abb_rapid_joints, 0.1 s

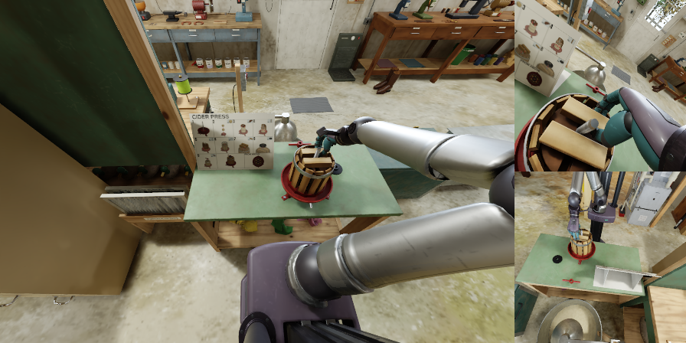R joints 83 27 69 113 -18 23 -7, 500 -126 246, 1 11 -99, 100 -1 1, 24, tips 15 26 124, 24 65 125, 7 65 125, -10 43 56, -22 42 51. Torso joints 696. Base. Camera 15 150 772, 59 -2 -81, -3 -100 0
MoveAbsJ [83.2,27.3,69.5,112.7,-17.5,23.4,-7.0], vmax, fine, tool0;
g_MoveTo 24.2;
Set_thumb [14.8,26.0,123.9];
Set_index [23.6,65.1,125.4];
Set_middle [6.7,65.3,125.1];
Set_ring [-10.3,42.8,55.8];
Set_little [-21.8,41.6,50.5];
Set_torso [695.7];
Set_base [0.0,0.0,0.0];

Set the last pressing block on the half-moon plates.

g_MoveTo 10.7;
Set_thumb [14.8,25.0,123.9];
Set_index [23.6,64.1,125.4];
Set_middle [6.7,64.3,125.1];
Set_ring [-10.6,43.1,55.6];
Set_little [-21.1,40.8,51.0];
Set_base [0.0,0.1,0.0];
